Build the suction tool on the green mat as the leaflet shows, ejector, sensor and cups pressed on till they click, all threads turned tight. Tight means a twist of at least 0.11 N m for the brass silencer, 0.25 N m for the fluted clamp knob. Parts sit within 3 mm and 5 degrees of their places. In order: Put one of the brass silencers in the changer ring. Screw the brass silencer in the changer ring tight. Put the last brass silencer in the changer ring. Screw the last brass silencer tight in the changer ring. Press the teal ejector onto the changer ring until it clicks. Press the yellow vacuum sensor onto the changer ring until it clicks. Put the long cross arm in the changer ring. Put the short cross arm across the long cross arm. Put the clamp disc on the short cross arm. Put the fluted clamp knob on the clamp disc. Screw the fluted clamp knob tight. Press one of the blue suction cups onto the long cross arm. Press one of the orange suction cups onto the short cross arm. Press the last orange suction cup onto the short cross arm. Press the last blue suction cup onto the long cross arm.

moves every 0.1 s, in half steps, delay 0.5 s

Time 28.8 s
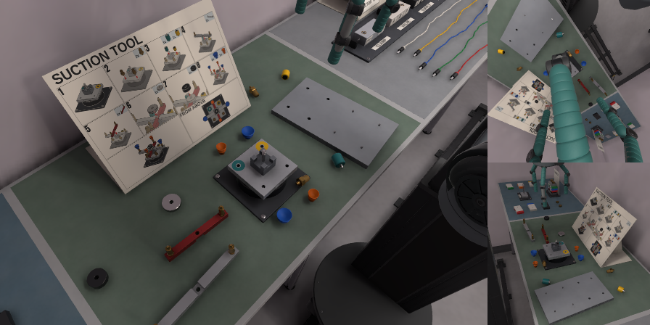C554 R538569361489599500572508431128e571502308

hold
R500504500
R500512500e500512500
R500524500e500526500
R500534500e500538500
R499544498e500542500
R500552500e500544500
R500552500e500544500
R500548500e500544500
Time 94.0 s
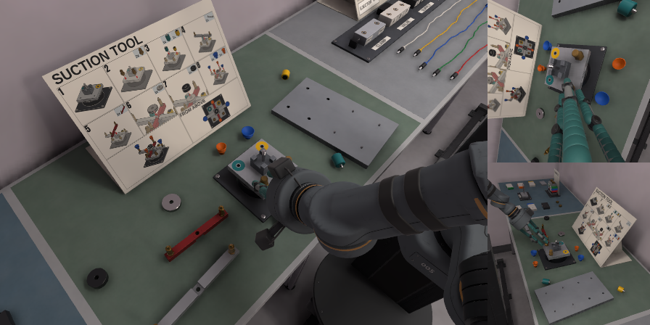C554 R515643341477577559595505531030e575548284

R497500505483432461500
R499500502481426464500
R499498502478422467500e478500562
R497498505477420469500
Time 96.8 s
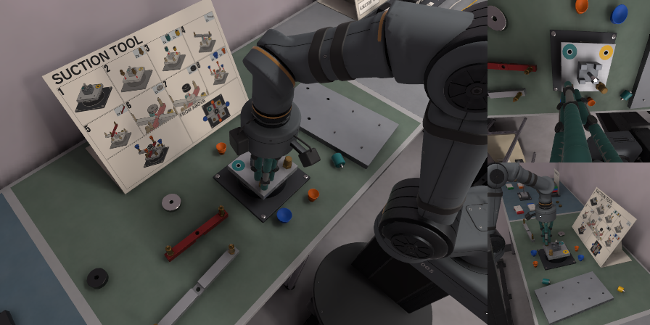C554 R514644343500600500522500598015e561548315

R499500498500610500500
R500500500500610500500
R500500500500610500500
R499500498500610500500
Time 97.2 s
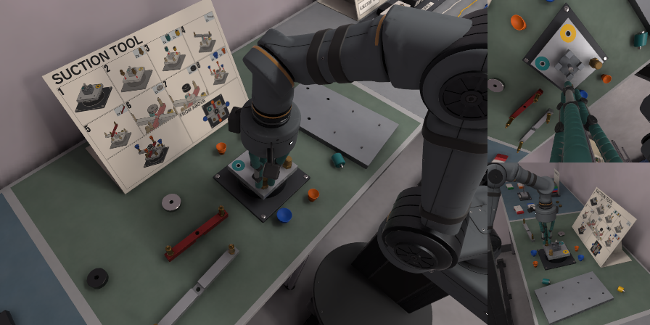C554 R514644343500600500591500541015e560549313

R499500498500610500500
R499500498500610500500
R499500498499610498500
R500500500499610498500
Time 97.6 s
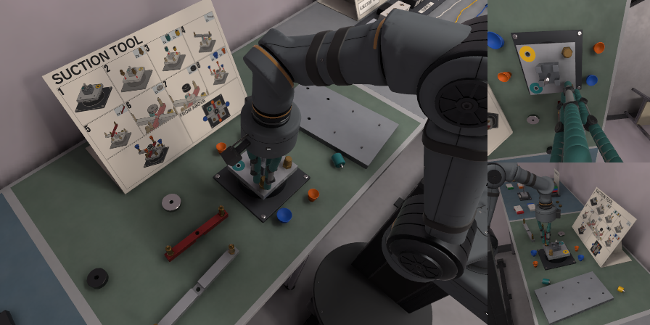C554 R514644343500600500592500461015e559550311

R500500500500610500500
R499500498500610500500
R499500498500610500500
R499500498500578500500
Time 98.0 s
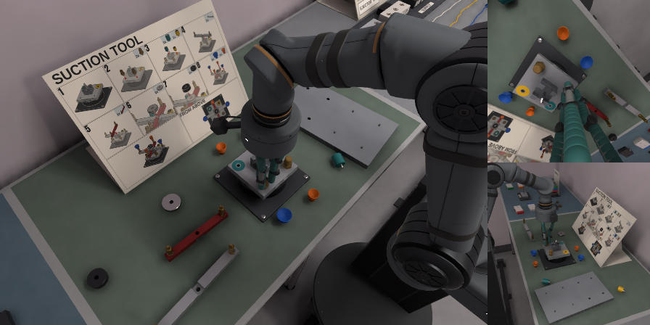C554 R514644343500600500533500406015e558551310

R500500500500534500500
hold
hold
R499500498500500500510
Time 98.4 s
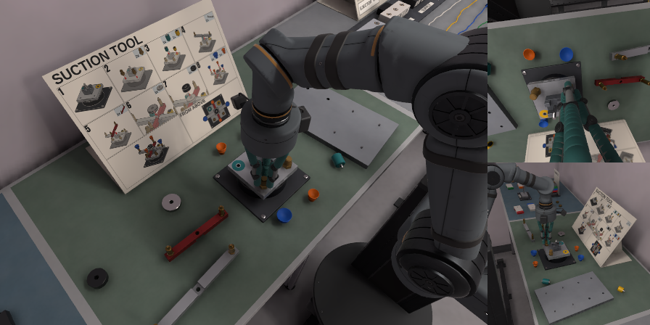C554 R514644343500600500463500407015e558552309

R499500498500500500506
hold
hold
R501500502500498500500
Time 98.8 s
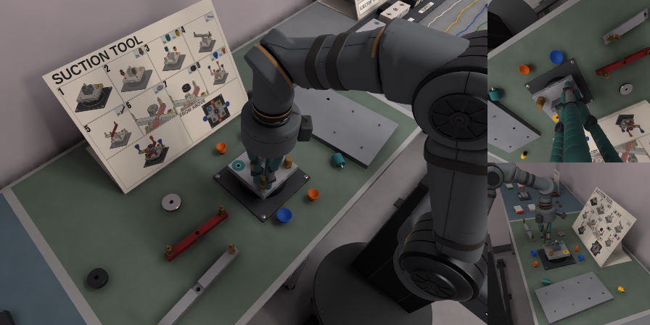C554 R514644343500600500449500414015e558552309

R501500502500464500500
R500500500500420500500
R500500500500394500500
R500500500500386500500
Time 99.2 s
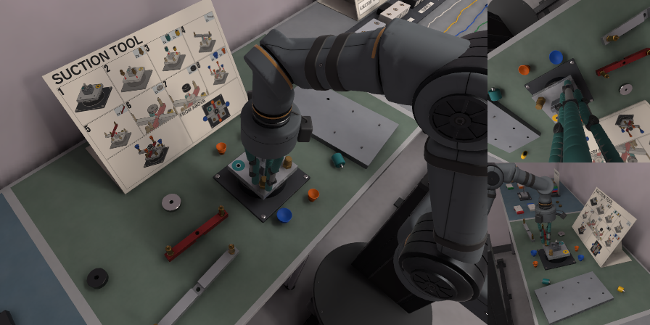C554 R514644343500600500449500414021e558552308

R500500500500384500500
R500500500500384500500
R500500500500386500500
R500500500498386501500
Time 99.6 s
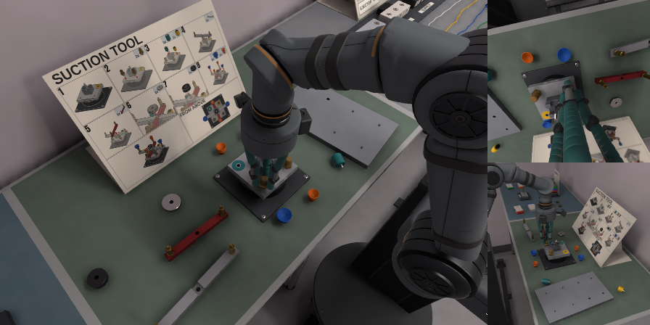C554 R514644343500600500496500400021e558551309

R500500500498386501500
R501500502500386500500
R500500500500386500500
R499500498498384501500
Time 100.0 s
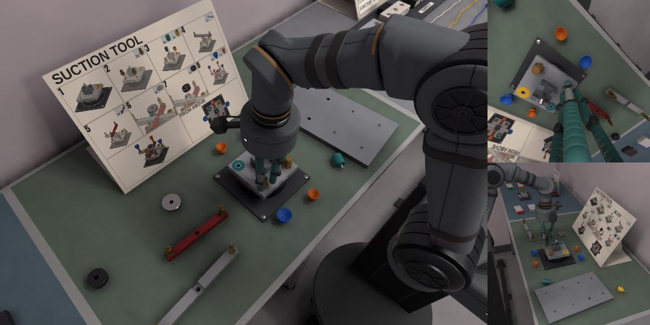C554 R514644343500600501573500432021e558550310

R500500500498384501500
R501500502498386501500
R500500500500386500500
R500500500500386500500
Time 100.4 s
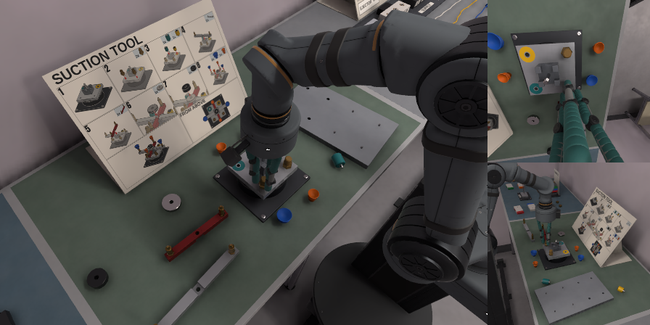C554 R514644343500600501599500511022e559550311

R500500500500386500500
R500500500498386501500
R500500500498384501500
R500500500500384500500
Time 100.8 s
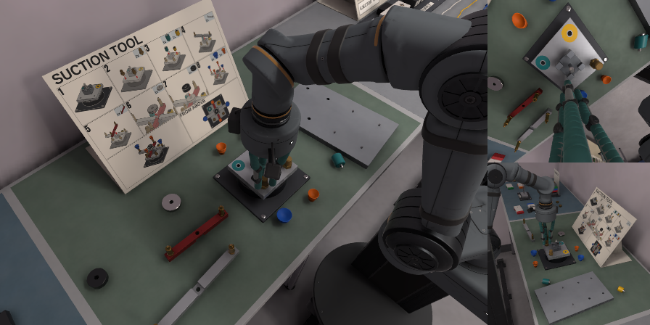C554 R514644343500600501547499588021e560549313

R500500500500386500500
R500500500500386500500
R500502500498386501500
R500502500498386501500
